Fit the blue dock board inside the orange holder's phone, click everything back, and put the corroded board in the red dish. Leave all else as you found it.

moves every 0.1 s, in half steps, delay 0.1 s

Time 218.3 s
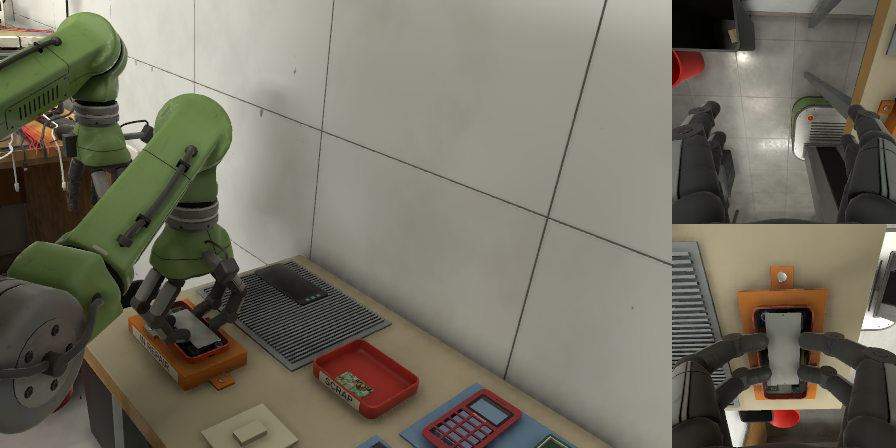C523 R465606403500600500426500433026t519479630i518521630m482521630r482479630e447562330 L420594455500600500568500426126t518574647i518426647m482426647r482574647e381551391

R499506498
R499506498
R499504498
R499504498
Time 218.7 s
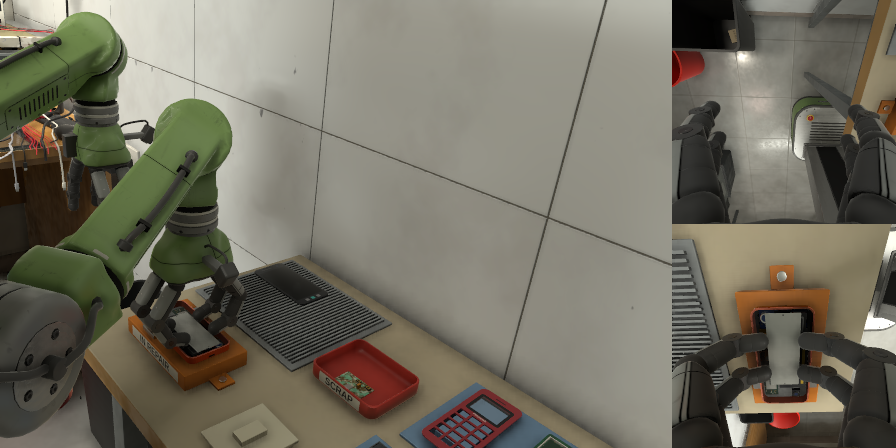C523 R465608403500600500426500433026t519479630i518521630m482521630r482479630e447563330 L420594455500600500568500426126t518574647i518426647m482426647r482574647e381551391

hold
Rt500504499r500509496
R499502498
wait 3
R499500498t500503499i500494497m500494497r500507497
Rt500501499i500498499m500498499r500502499
Rt500499500i500501500m500501500r500499500
Rt500498500
Rt500497500i500503500m500503500r500497500
Rt500496500i500504500m500504500r500496500
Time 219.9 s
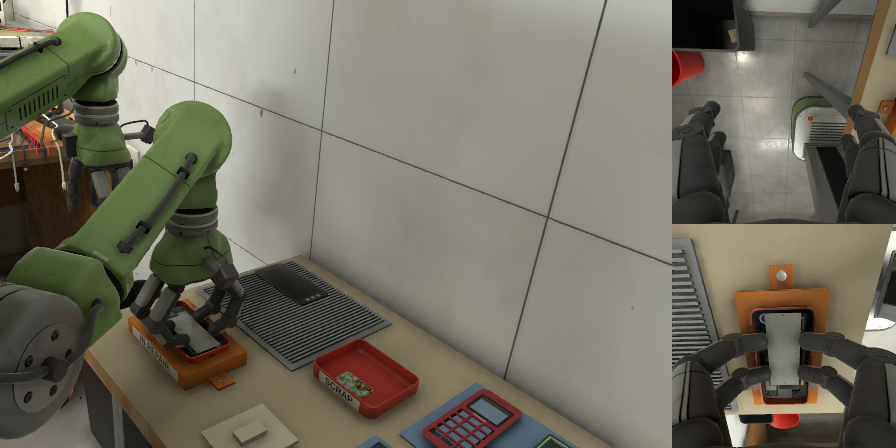C523 R465608403500600500426500433026t519479630i518521630m482521630r482479630e447563330 L420594455500600500568500426126t518574647i518426647m482426647r482574647e381551391

Ri500505500
hold
Ri500501500
hold
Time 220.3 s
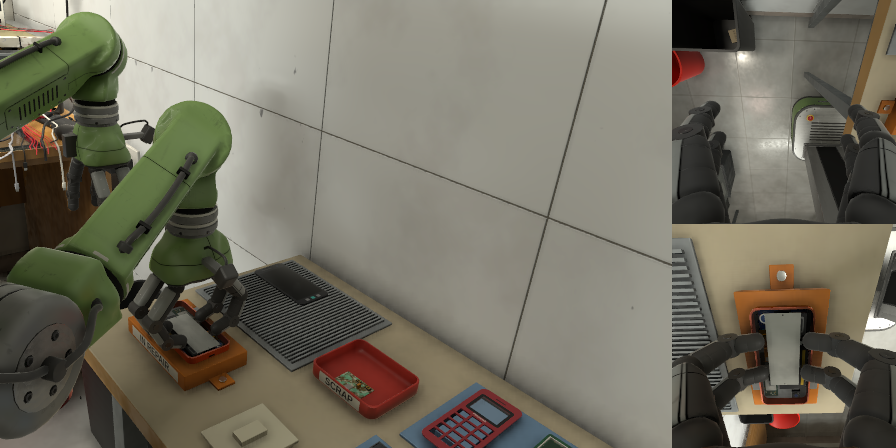C523 R465608403500600500426500433034t519475630i518525630m482524630r482475630e447563330 L420594455500600500568500426126t518574647i518426647m482426647r482574647e381551391

hold
R501496497
R501494497
R499492498
R499492498i500500501
Rm500501501r500499501
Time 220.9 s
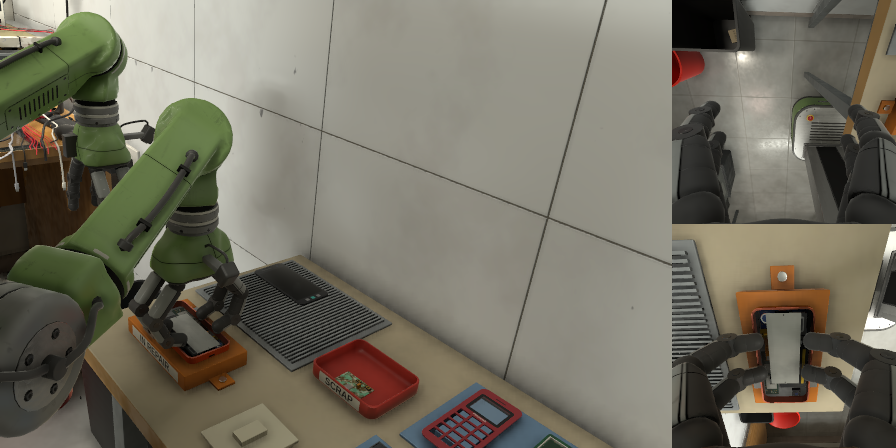C523 R465607403500600500426500433035t519474630i518525630m482525630r482475630e447563330 L420594455500600500568500426126t518574647i518426647m482426647r482574647e381551391

hold
hold
R499498498t500506501i500495500m500495500r500506500
Rt500511501i500489500m500489500r500511500
Rt500502500i500497499m500497499r500503499
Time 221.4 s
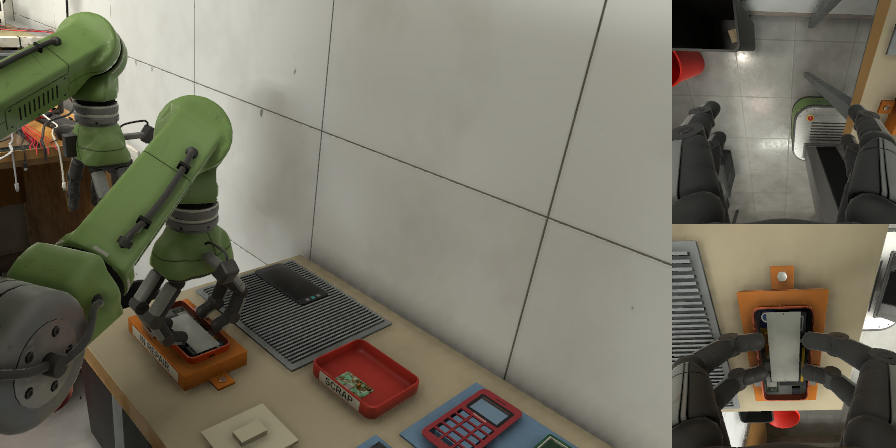C523 R465607403500600500426500433030t519477631i518523631m482524631r482477631e447563330 L420594455500600500568500426126t518574647i518426647m482426647r482574647e381551391

Ri500499500m500499500r500501500
Rt499500500i500496500m500496500r500504500
Rt500503500i500496500m500495500r500505500
Rt500505500i500496500
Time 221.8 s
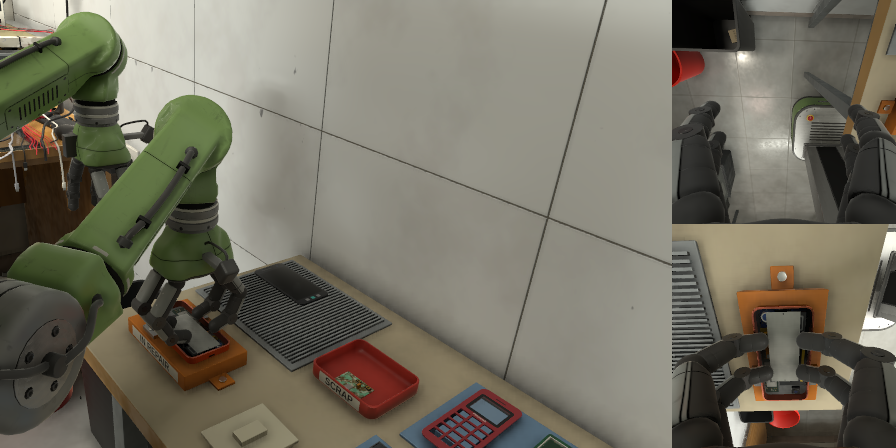C523 R465607403500600500426500433022t518480631i518518631m482518631r482482631e447563330 L420594455500600500568500426126t518574647i518426647m482426647r482574647e381551391

Rt500500499i500499500m500499500r500501500
Rt500502499i500496499m500497499r500504499
Rt500501500i500499500m500499500r500501500
Rt500501500i500499499m500498499r500502499
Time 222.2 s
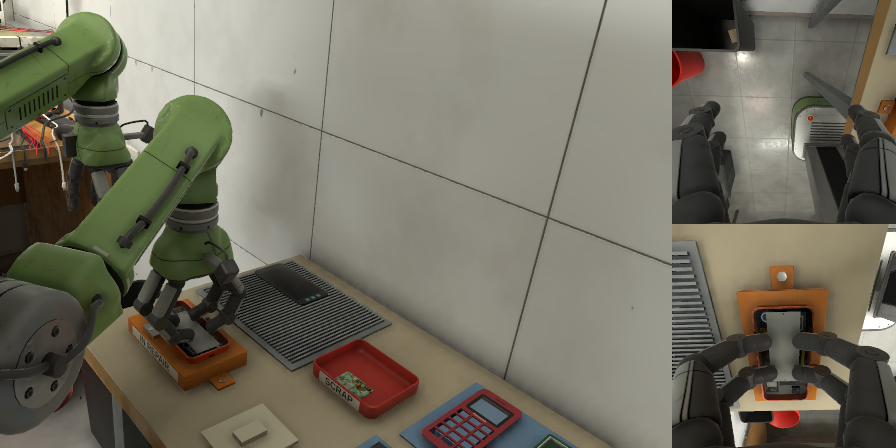C523 R465607403500600500426500433016t518483630i518515630m482515630r482486630e447563330 L420594455500600500568500426126t518574647i518426647m482426647r482574647e381551391

Rt500503499i500496498m500496498r500504498
Rt500502501i500501501m500501501r500499501
Rt500501501m500502501r500498501
hold
hold
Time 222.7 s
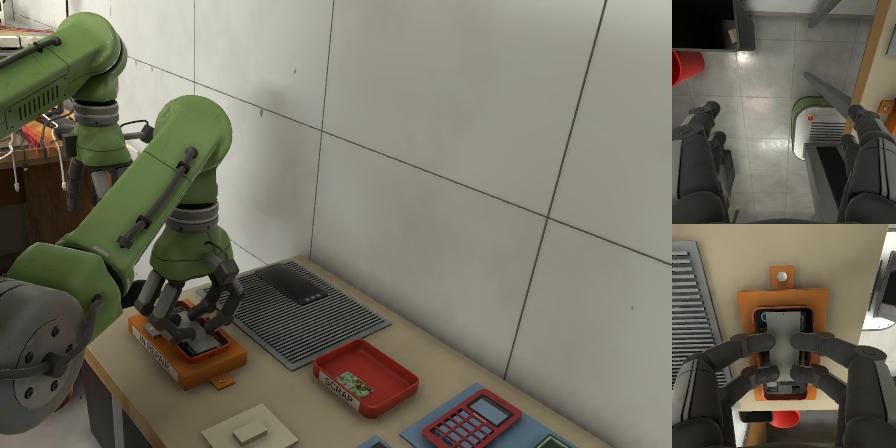C523 R465607403500600500426500433013t518485631i518514630m482514630r482487630e447563330 L420594455500600500568500426126t518574647i518426647m482426647r482574647e381551391

R499500498r500499500
R499504498
R499506498
R499506498
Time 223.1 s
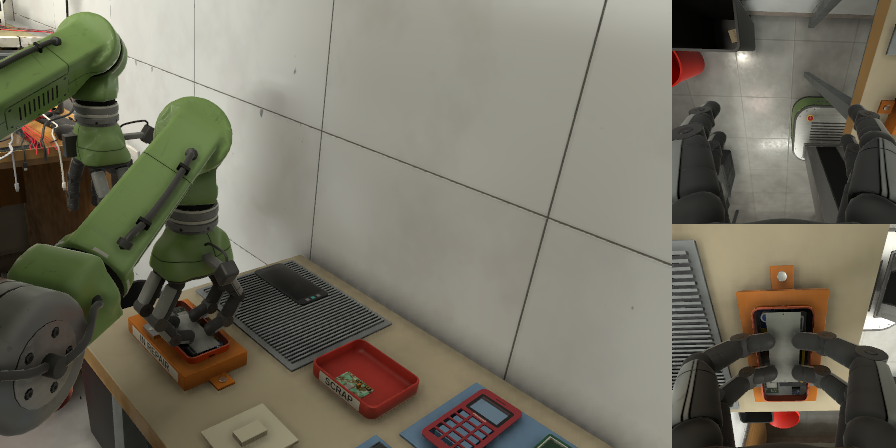C523 R465607403500600500426500433014t518485631i518515631m482515630r482485631e447563330 L420594455500600500568500426126t518574647i518426647m482426647r482574647e381551391

R499508498
R499508498
R499512496
R499514496
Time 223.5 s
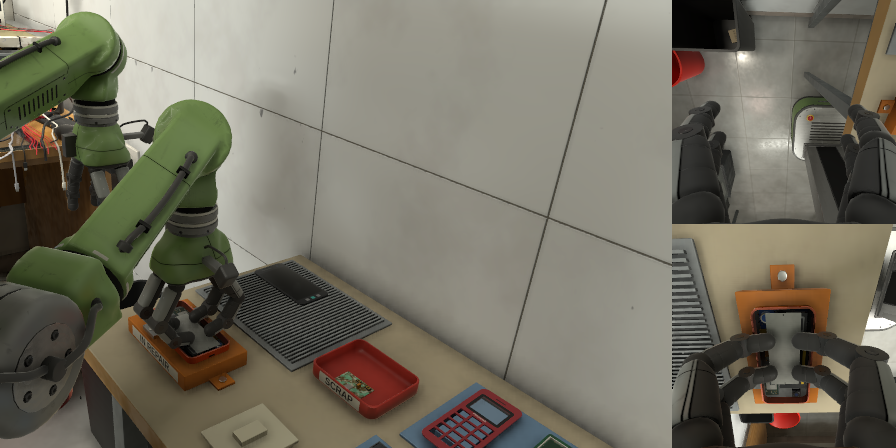C523 R465608403500600500426500433014t518485630i518515630m482515630r482485630e447563330 L420594454500600500568500426126t518574647i518426647m482426647r482574647e381551391

R499518496
R499520496m500500501
R499520496
Ri500500501
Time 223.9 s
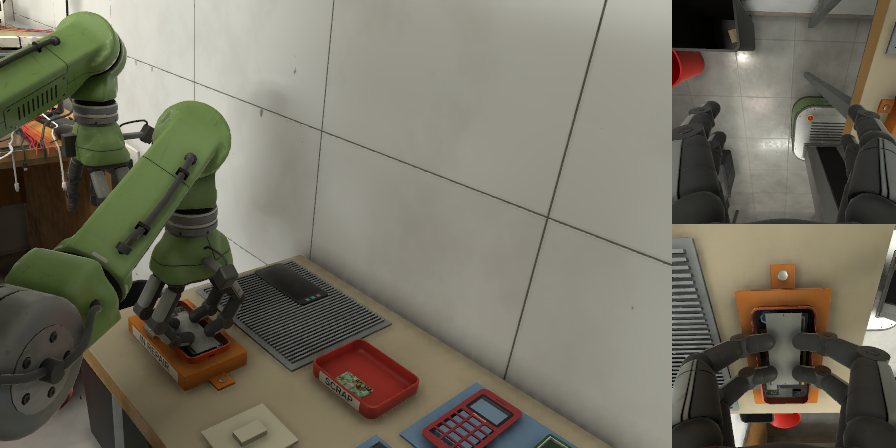C523 R465608403500600501426501433014t518485630i518515629m482515629r482485630e447563330 L420594454500600500568500426126t518574647i518426647m482426647r482574647e381551391

Rt500502499i500497499m500497499r500503499
Rt500504499i500494498m500494498r500506498
Rt500505498i500492497m500493497r500508497
R501520496r500506498
R498520494t500502501i500497500m500497500
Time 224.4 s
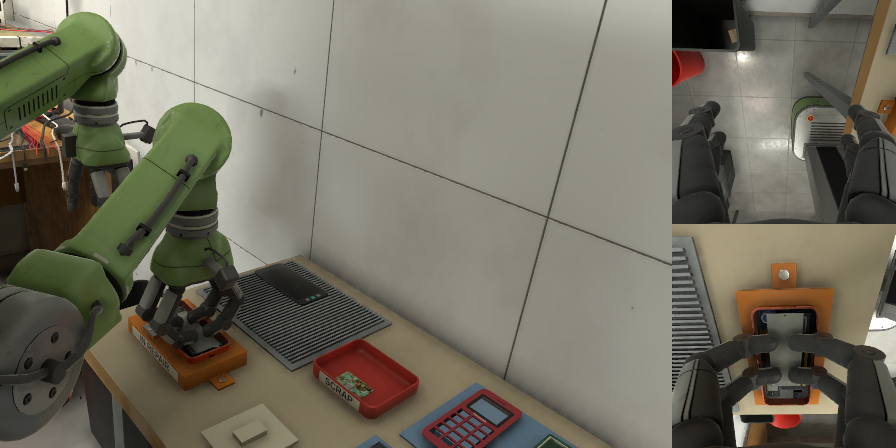C523 R465609404500600501426501433005t518489627i518510627m482510627r482491627e447564330 L420594454500600500568500426126t518574647i518426647m482426647r482574647e381551391

Rt500500503i500500502m500500502r500499502
Rt500498503i500502503m500501503r500497503
R497518492t500498503i500503503m500503503
Rt500497503i500504503r500496503
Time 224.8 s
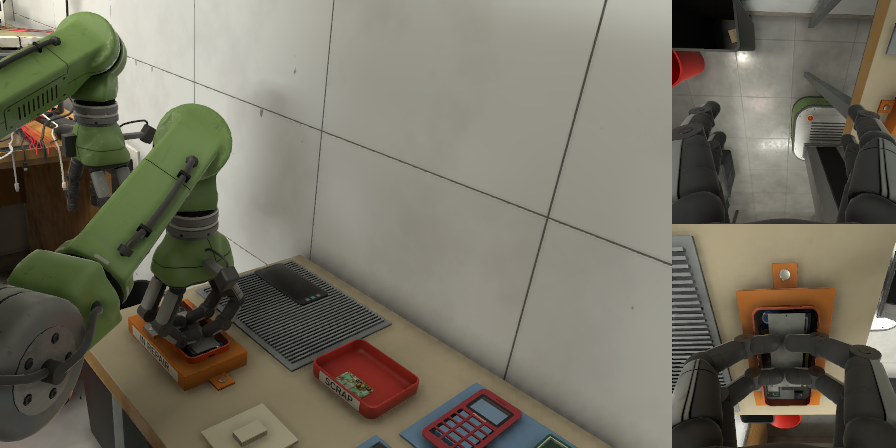C523 R465609404501600501426501433002t518489627i518508626m482509626r482492627e447564330 L420594454500600500568500426126t518574647i518426647m482426647r482574647e381551391

Ri500505503m500504503
R497520492i500505504m500505504r500495504
R497522492i500506504
R497524492
Rt500497504
Rr500494504
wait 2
R497510492
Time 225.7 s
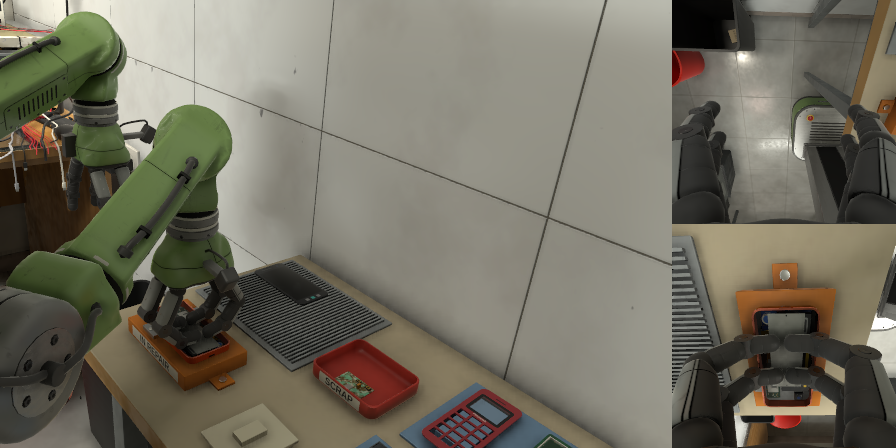C523 R466609404501600501426501433003t518489627i518508626m482509626r482491627e447564330 L420594454500600500568500426126t518574647i518426647m482426647r482574647e381551391

R497500492t500496504
R498494494m500505503
R499490496
R499486498
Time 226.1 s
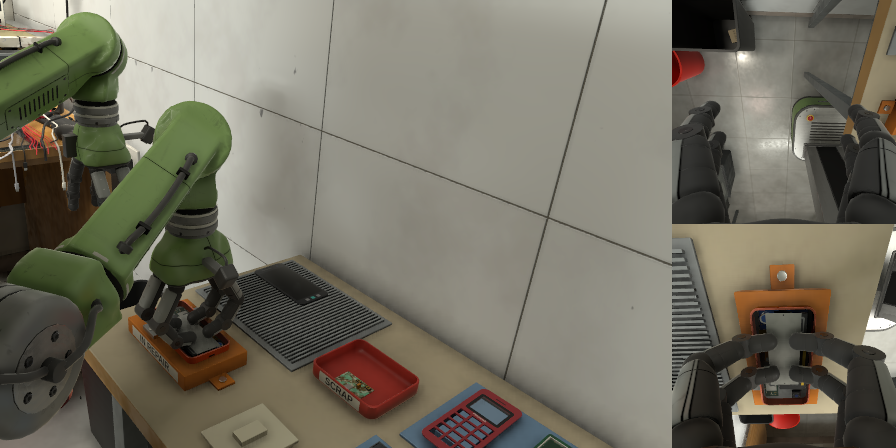C523 R465608403500600500426500433011t518486630i518513630m482513630r482487630e447563330 L420594455500600500568500426126t518574647i518426647m482426647r482574647e381551391

R499482498
R499478496i500501501m500501501r500499500
R499476498
R499486498i500501500
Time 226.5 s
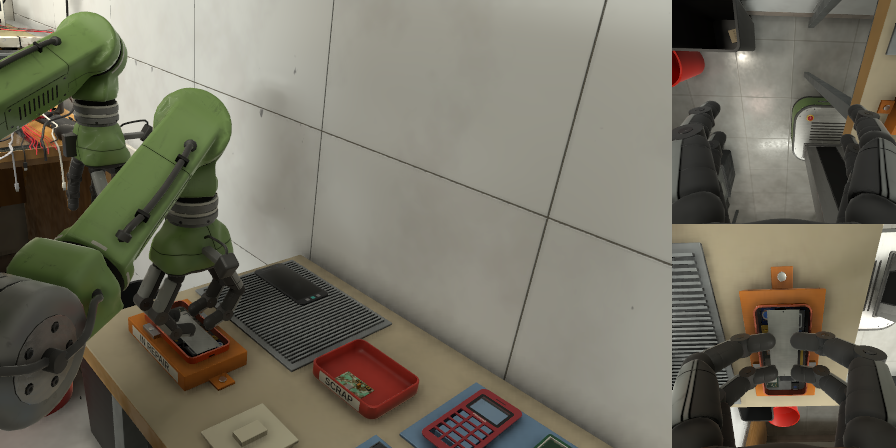C523 R465604403500600500426500433013t518485631i518514631m482514630r482485631e447562331 L420594455500600500568500426126t518574647i518426647m482426647r482574647e381551391

hold
hold
Rt500499501i500501501m500501501r500499501
Rt500490508i500507506m500510508r500493506
Rt500472517i500529517m500529517r500471517
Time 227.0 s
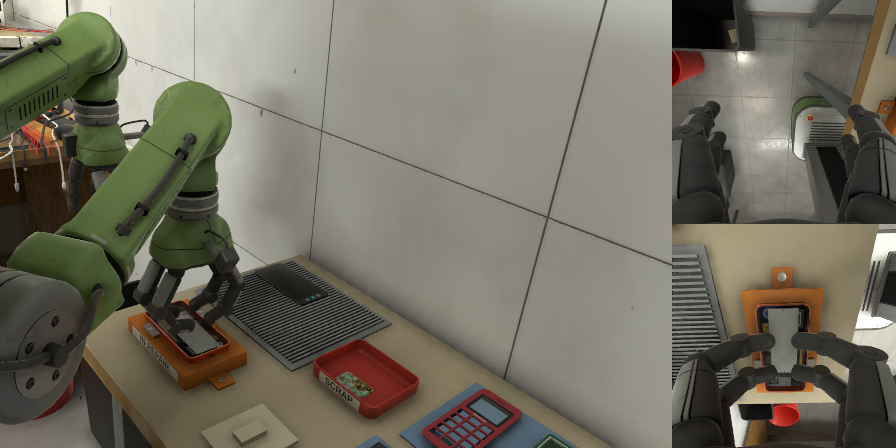C523 R465603403500600500426500433015t518484632i518515631m482515632r482485631e447561331 L420594455500600500568500426126t518574647i518426647m482426647r482574647e381551391

Rt500455515i500547516m500547515r500453516
Rt500454507i500545509m500544508r500455509
Ri500529501m500528500
Rt500486498i500514498m500514498r500486498
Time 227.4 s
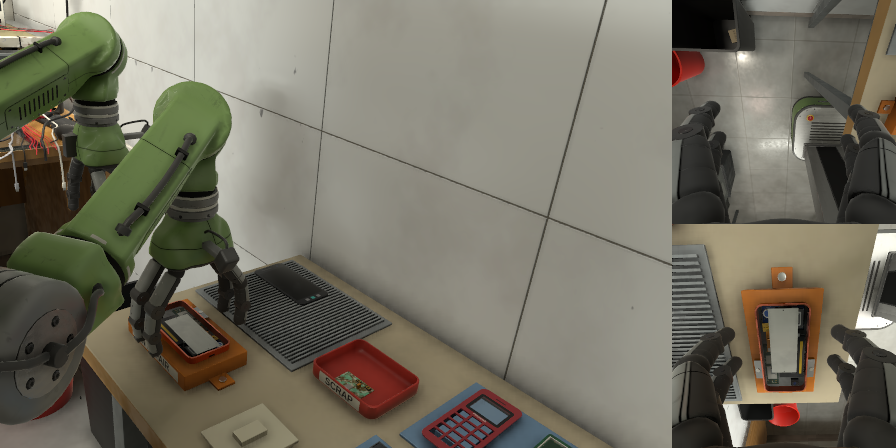C523 R465603403500600500426500433111t519435649i518562649m482563649r482437649e447561331 L420594455500600500568500426126t518574647i518426647m482426647r482574647e381551391

Rt500495498i500508498m500508498r500492498
Rt500497499
hold
hold
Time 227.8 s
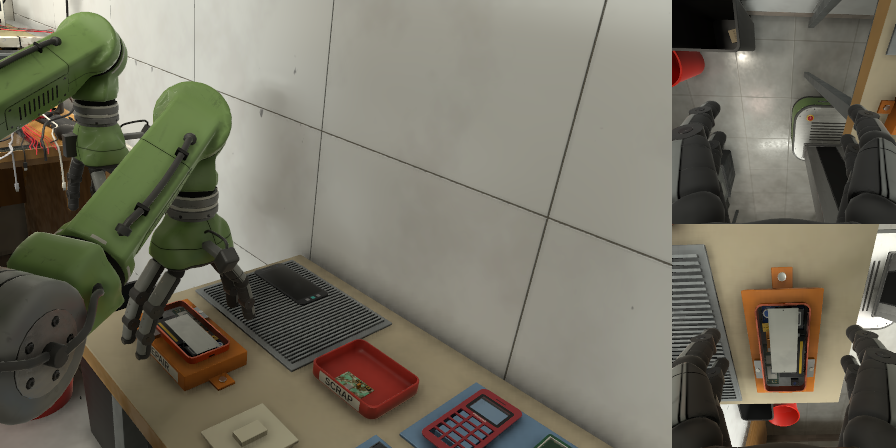C523 R465603403500600500426500433126t519426646i518573647m482573647r482427647e447561331 L420594455500600500568500426126t518574647i518426647m482426647r482574647e381551391

R512496517t500507500i500496500m500496500r500504500
R524492538t500513500i500490500m500491500r500510500
R533490552t500512500i500488500m500488500r500512500
R534492556t500509500i500489500m500489500r500511500
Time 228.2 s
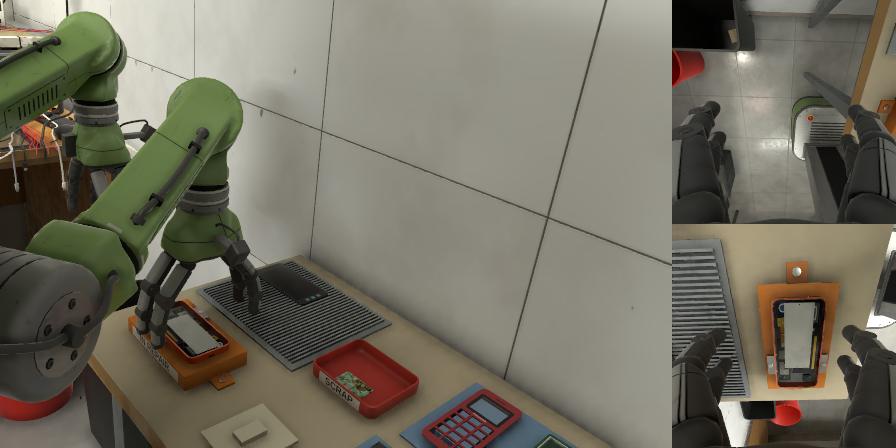C523 R468602408500600500426500433114t519435647i518566647m482567647r482434647e448560335 L420594454500600500568500426126t518574647i518426647m482426647r482574647e381551391

R534492556t500506500i500489500m500489500r500511500
R534490554t500505500i500489500m500489500r500511500
R534488554t500505500i500489500m500489500r500511500
R534490554t500506500i500489500m500489500r500511500
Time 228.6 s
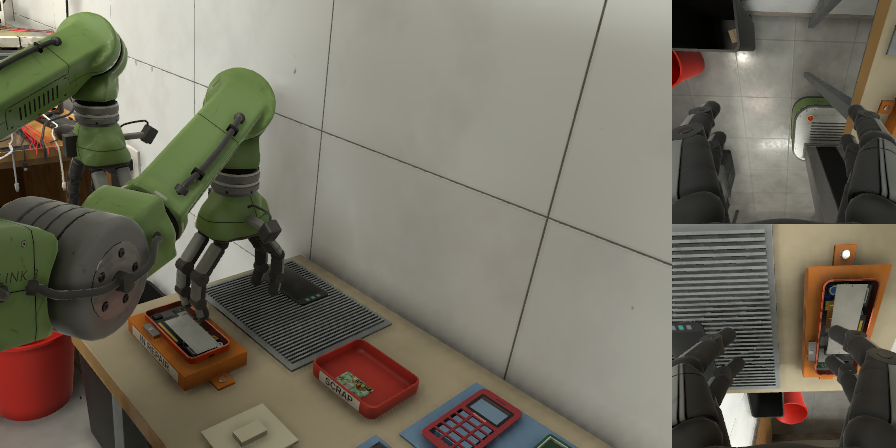C523 R476601420500600499426499433092t519444647i518552647m482553647r482448647e453555347 L420594455500600500568500426126t518574647i518426647m482426647r482574647e381551391

R534490554t500507500i500489500m500489500r500511500
R534490554t500508500i500488500m500489500r500511500
R534490556t500509500i500489500m500489500r500511500
R534490554t500509500i500495500m500495500r500505500
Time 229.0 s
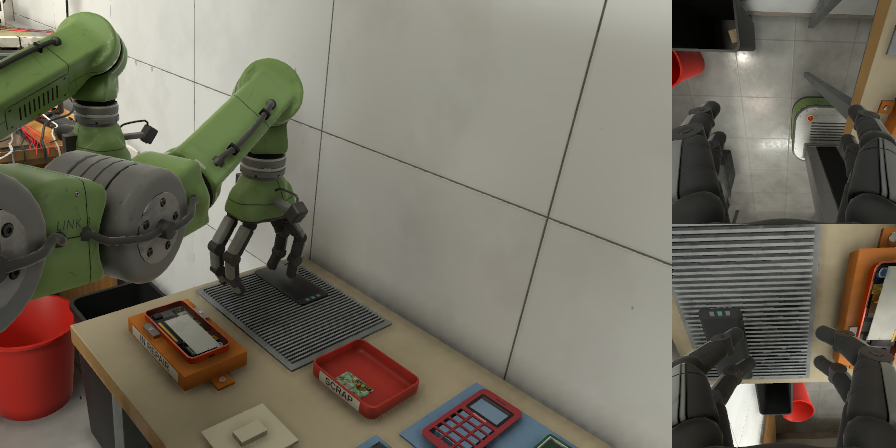C523 R483599432500600499426499433070t519452647i518539647m482540647r482461647e458549359 L420594455500600500568500426126t518574647i518426647m482426647r482574647e381551390

R534490554t500509500i500496500m500495500r500504500
R534490554t500510500
R533490552t500502500i500493499m500493499r500507499
R529492545t500501500i500499500m500499500r500501500
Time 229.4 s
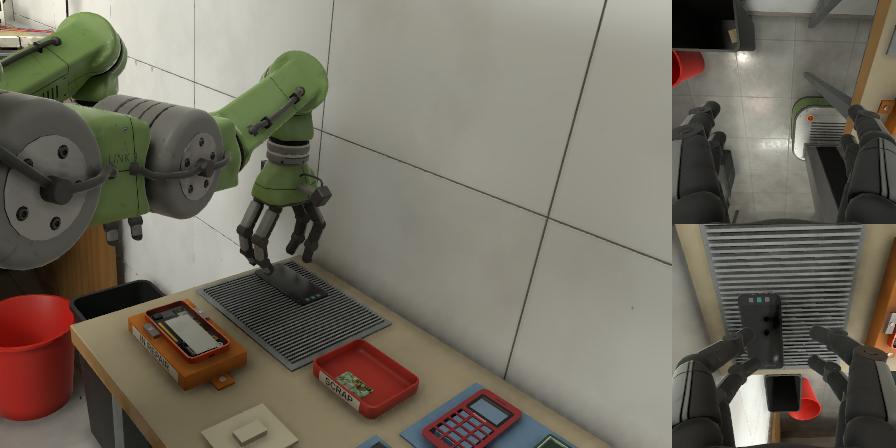C523 R490597444500600499426499433053t519464647i518534647m482534647r482466647e464539371 L420594455500600500568500426126t518574647i518426647m482426647r482574647e381551390

R517494526t500502500
R507496508m500502500
Rr500499500
hold
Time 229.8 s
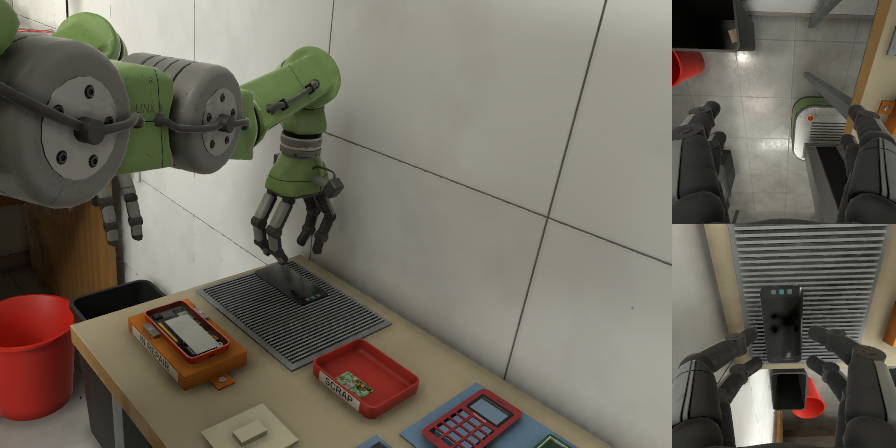C523 R493597450500600500426500433051t519466647i518533647m482533647r482467647e467531377 L420594455500600500568500426126t518574647i518426647m482426647r482574647e381551390

hold
hold
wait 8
R501496496
hold
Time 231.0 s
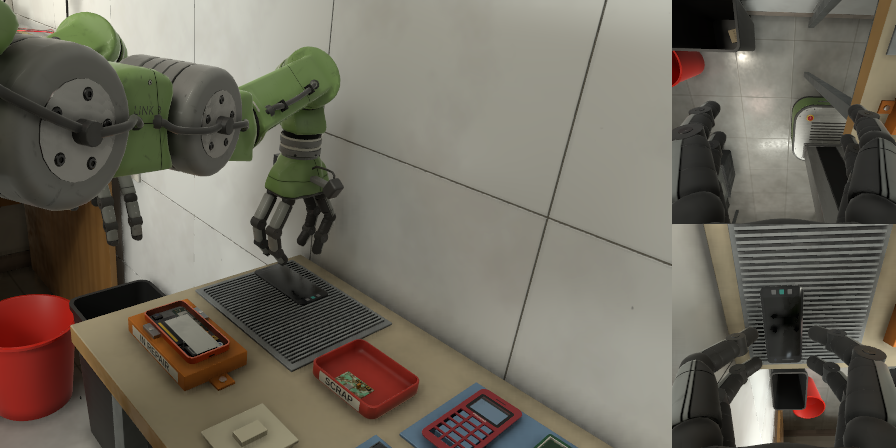C523 R493597449500600500426500433050t519466647i518533647m482533647r482467647e467531377 L420594455500600500568500426126t518574647i518426647m482426647r482574647e381551390

hold
R499498496
R499502496
R499518496
R499538498
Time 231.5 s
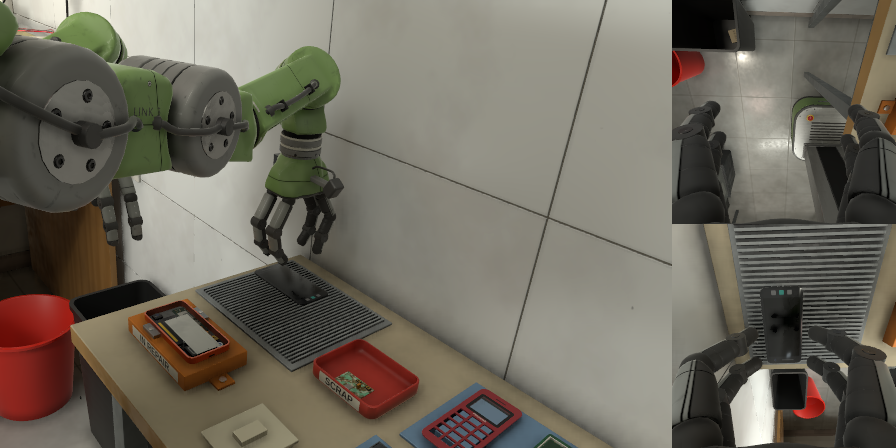C523 R493597449500600500426500433050t519466647i518533647m482533647r482467647e467532377 L420594455500600500568500426126t518574647i518426647m482426647r482574647e381551390

R501548497
R501546497500498500500
R501532497
R499516498
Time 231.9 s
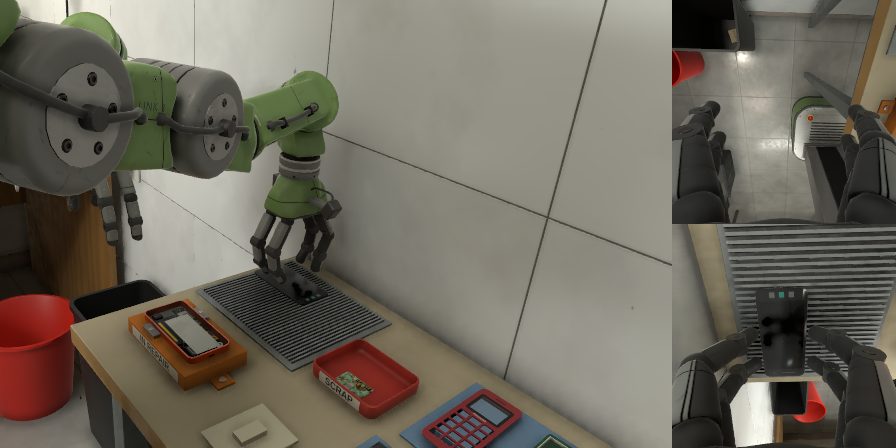C523 R494606449500600499426499432050t519466647i518533647m482533647r482467647e467532378 L420594455500600500568500426126t518574647i518426647m482426647r482574647e381551390

R499508498502500499500
R499506496
R501504496
R501502496
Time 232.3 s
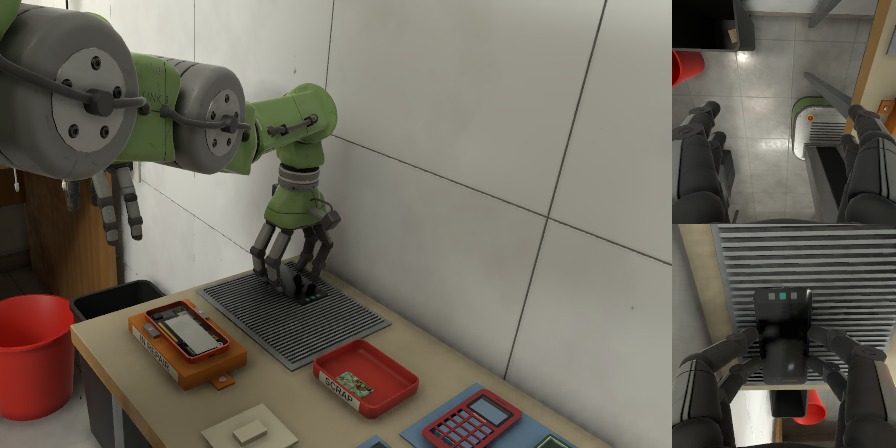C523 R494609450500600500427500432050t519466647i518533647m482533647r482467647e467531378 L420594455500600500568500426126t518574647i518426647m482426647r482574647e381551390

hold
R499500496
Rt500506500i500495500m500495500r500505500
hold
Rt500506500i500495500m500495500r500505500
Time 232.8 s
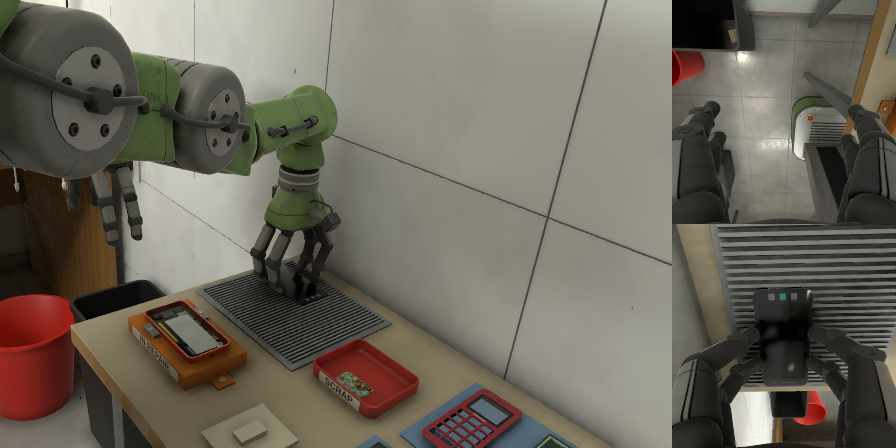C523 R494609450500600500427500432047t519469647i518532647m482532647r482468647e467531378 L420594455500600500568500426126t518574647i518426647m482426647r482574647e381551390

Rt500501500i500498500m500498500r500501500
Rt500507498i500490498m500490498r500510498
Rt500513496i500481495m500481495r500519495
Rt500517495i500475492m500475492r500525492
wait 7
R499498496
R499494496
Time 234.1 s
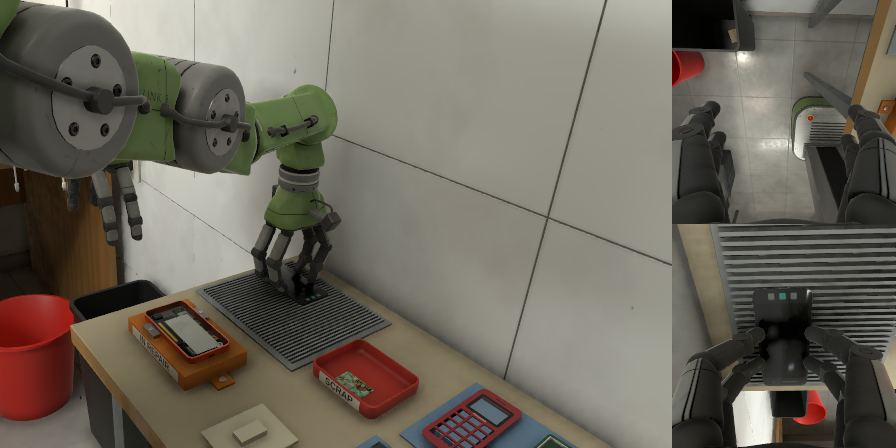C523 R494609450500600500427500432040t519473647i518530647m482530647r482470647e467531378 L420594455500600500568500426126t518574647i518426647m482426647r482574647e381551390

R501490496
R501486496
R499480496
R498476494
